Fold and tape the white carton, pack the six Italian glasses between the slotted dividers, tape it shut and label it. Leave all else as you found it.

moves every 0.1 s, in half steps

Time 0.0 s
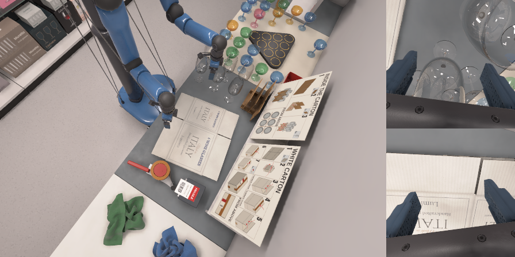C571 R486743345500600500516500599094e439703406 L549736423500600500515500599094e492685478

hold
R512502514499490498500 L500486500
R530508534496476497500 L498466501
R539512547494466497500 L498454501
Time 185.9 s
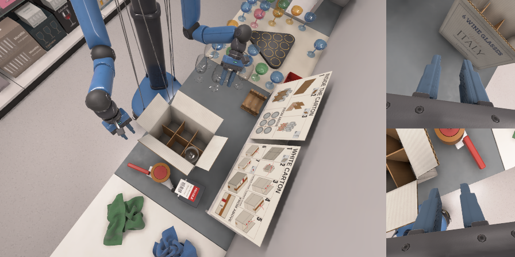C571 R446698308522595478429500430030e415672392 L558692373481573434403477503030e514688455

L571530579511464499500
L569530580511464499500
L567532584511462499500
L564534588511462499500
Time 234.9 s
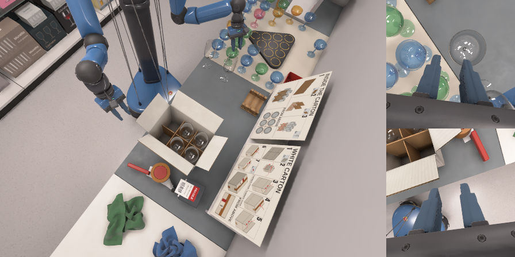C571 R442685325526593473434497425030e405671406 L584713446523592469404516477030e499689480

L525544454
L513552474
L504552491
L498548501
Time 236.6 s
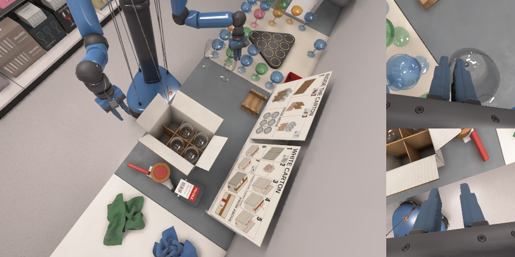C571 R442685325526593474434497425030e405671406 L588722439523592469404516477010e500689480

L499408478494508497500
L496410456490512494500
L496416434484518493500
L492424420482524492500
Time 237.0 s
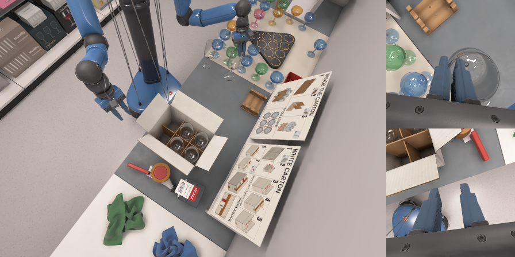C571 R442685325526593473434497425030e405671406 L587703427523588458403519487010e506688477

L488426415482528492500
L483424416479528491500
L478422419479526491500
L472422420482526492500
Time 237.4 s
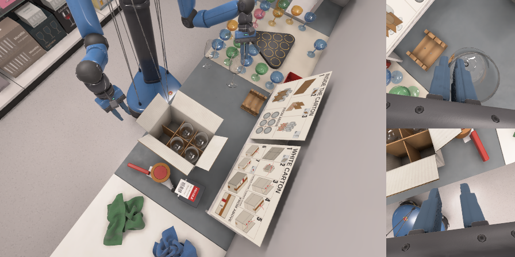C571 R442685325526593473434497425030e405671406 L583686409518579442403525504010e512686473

L465422424484526491500
L460422428484524491500
L457422430483524494500
L453424432485524494500
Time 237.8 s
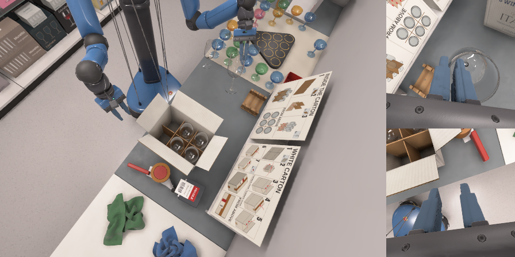C571 R442685325526593473434497425030e405671406 L574670392511571430407532518010e518684466

L448424435485524494500
L444424435485522494500
L441426439488520495500
L438428441491520496500
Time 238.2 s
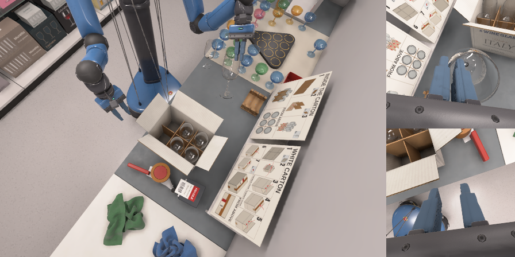C571 R442685325526593473434497425030e405671406 L561653378502564423413538530010e523680457

L435432440492520498500
L432436439493518499500
L433440436495514503500
L432446435497512504500
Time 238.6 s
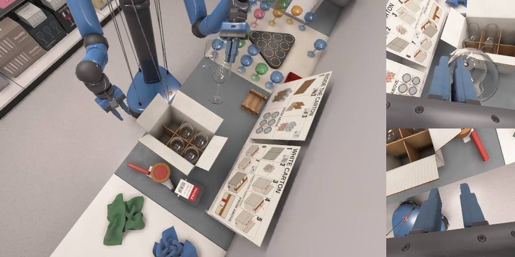C571 R442685325526593473434497425030e405671406 L546640364492561421417539539010e526674443

L430456431500510504500
L430468427504510507500
L428480423507510508500
L430492422509510509500
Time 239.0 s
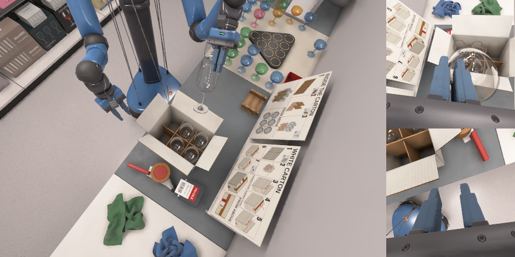C571 R442685325526593473434497425030e405671406 L531634347483564425418533547010e523666429

L428508423511510508500
L427520426513510507500
L426532431515514506500
L427540438516516505500
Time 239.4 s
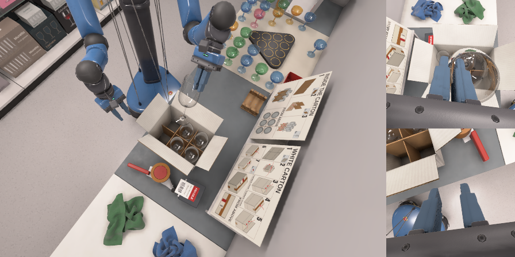C571 R442685325526593473434497425030e405671406 L514640330473571435422523558010e515660419

L423546444516516505500
L426554452515516503500
L434564463514512497500
L443572475514506492500
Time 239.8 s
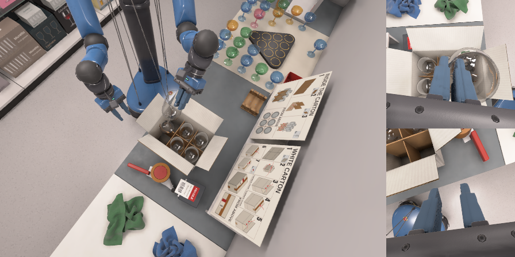C571 R442685325526593473434497425030e405671406 L500651321467577446428516568010e508656413

L448576481512502489500
L453578485511500487500
L460574485513500486500
L467570486513500486500
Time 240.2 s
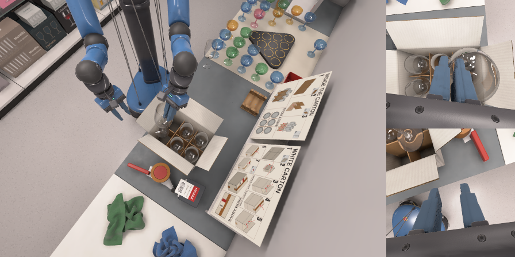C571 R442685325526593473434497425030e405671406 L489670316475586455431517570010e499657413

L471564484511500487500
L476560486509500488500
L484534493506500494500
L495508498
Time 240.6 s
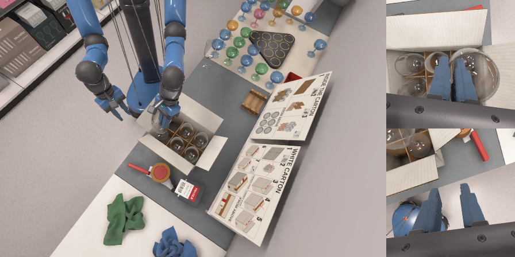C571 R442685325526593474434497425030e405671406 L484680313481590461432517571010e494656411

L501496502500500500500
hold
L499502503
L497522499504498498500
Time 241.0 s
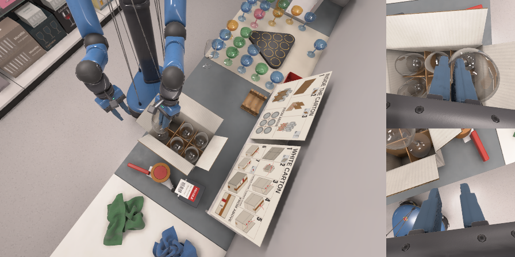C571 R442685325526593473434497425030e405671406 L484681313482590461432517571010e494656411

L495544496506498494500
L494558494508500493500
L495566496507500496500
L497572499
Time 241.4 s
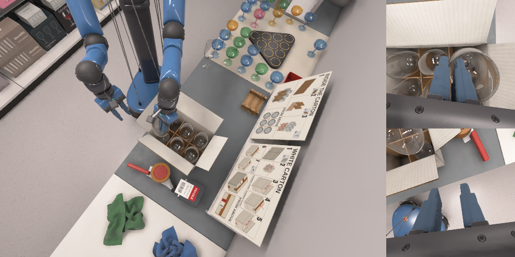C571 R442685325526593474434497425030e405671406 L483695312485593466432516572010e493655411

L499578503
L500582504
L501580502
L501578502
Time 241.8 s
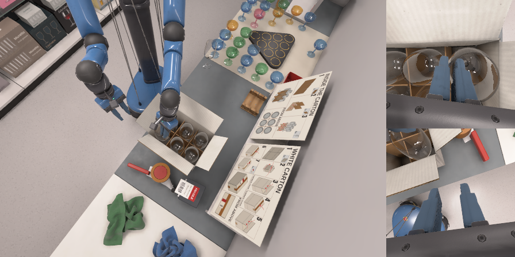C571 R442685325526593473434497425030e405671406 L483714312485593466432516572010e493657412

L501572502
L498558501
L498540501
L499520503
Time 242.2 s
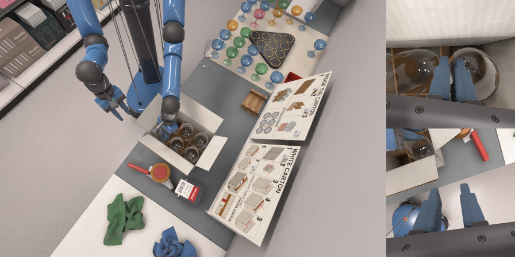C571 R442685325526593474434497425030e405671406 L483726312485593466432516572010e493655411

hold
hold
hold
hold
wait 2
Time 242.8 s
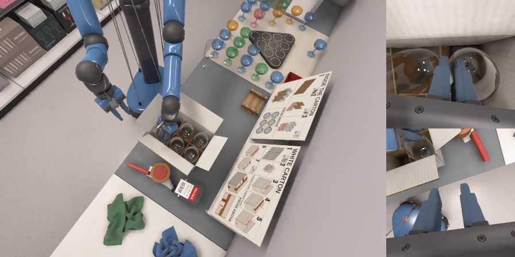C571 R442685325526593474434497425030e405671406 L483726312485593465432516572010e493655411

L498500501
hold
hold
L500500500500500500511
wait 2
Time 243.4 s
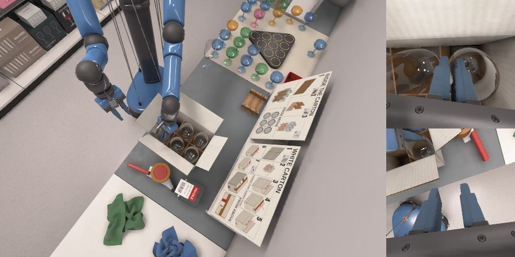C571 R442685325526593473434497425030e405671406 L483726312485593466432516572010e493655411

hold
hold
hold
hold
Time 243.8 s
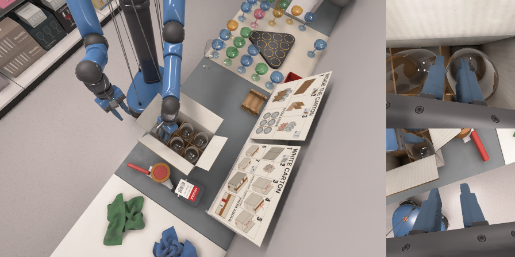C571 R442685325526593474434497425030e405671406 L483726312485593466432516572021e493655411

hold
hold
L500462500
L503424501500500500506
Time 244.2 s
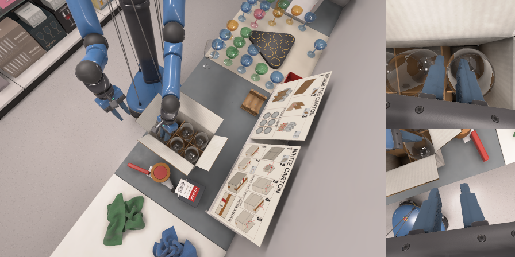C571 R442685325526593474434497425030e405671406 L483720312485593465432516572021e493656411

L518408499
R506498503500498500500 L532406496500500500509
R542498514499486498500 L536402487500498500500
R580496525499472494500 L533402477499496503500
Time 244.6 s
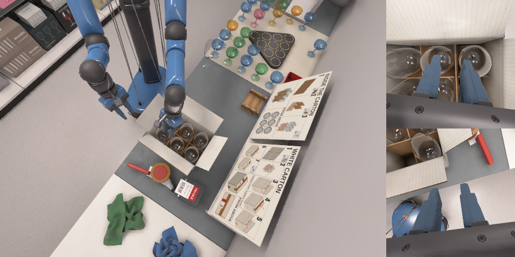C571 R448685327529592475440497420030e407671406 L489699310485592465431516571030e495655411

R593496528498466492500 L524400469500496504500
R595496532498466492500 L516400464500496504500
R594494537501466493500 L508400461
R589494542501466493500 L507400462501500502500
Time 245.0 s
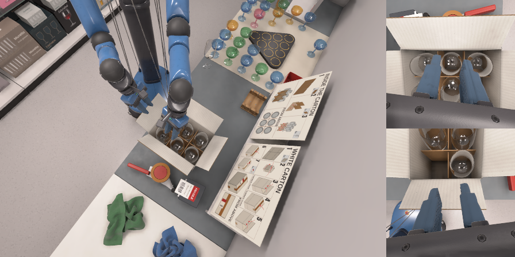C571 R469684335539591484463500407030e413669407 L492678302484592464429514569030e498642402

R586496548500466491500 L508400461499502498500
R586498553500466491500 L508400461495504496500
R584498557498466492500 L508398461491504496500
R579500561498466492500 L509406463489502497500
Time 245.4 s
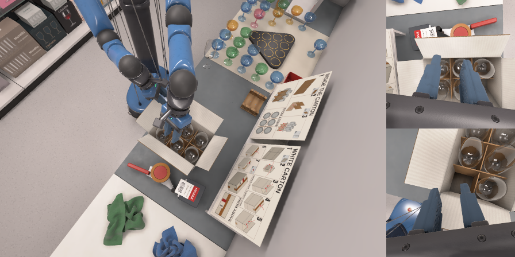C571 R488684347547588495488500401030e420668409 L494655293485591461432519570030e499623394

R577502565501466493500 L506442478494502497500
R573506570501466493500 L502480495
R567512575501466493500
R560520579500466496500
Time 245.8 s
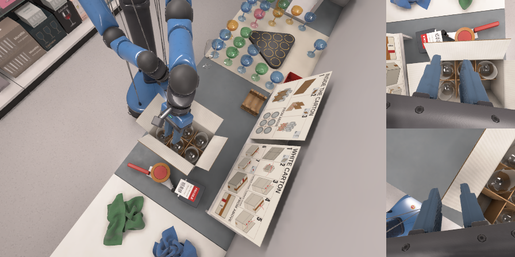C571 R504686363551586508514500401030e426668413 L495651291486590460432521571030e499617393

R552528581499468498500
R546538584496468500500
R540548581493470504500
R534556575489474506500
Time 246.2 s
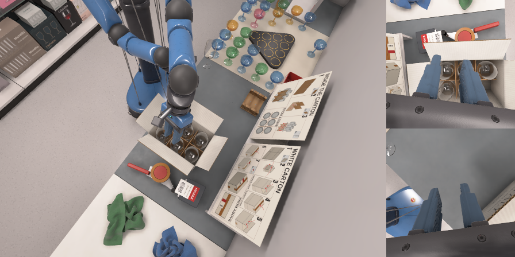C571 R514696381547587516537497407030e429670420 L495651291486590459432521571030e499617393

R534562570486476508500
R535564568482476510500
R538560566479476507500
R540552560480476504500
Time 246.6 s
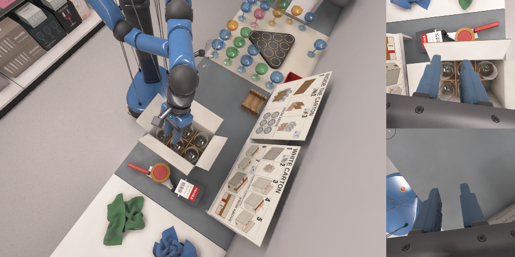C571 R522710395539592511554487417030e432673429 L495651291486590459432521571030e499617393

R525530537486486503500
hold
R500500500500500500500
hold
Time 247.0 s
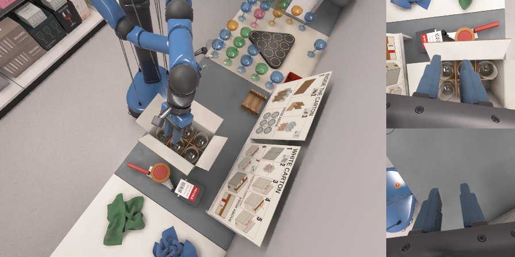C571 R524712399537592509558485420030e434673432 L495651291486590459432521571030e499617393

hold
B499500501
B497500509
B493502523
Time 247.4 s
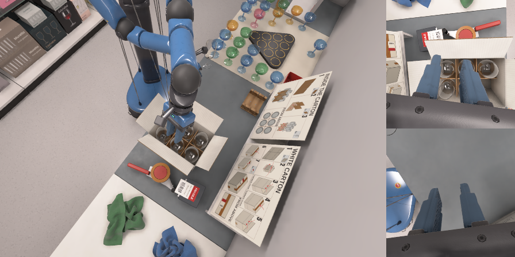C571 R525712401537592510560485421030e434673432 L498651293487590459431521569030e500617394

B488503539
R503498505 B484504551
B481504561
R501498506 B479504566
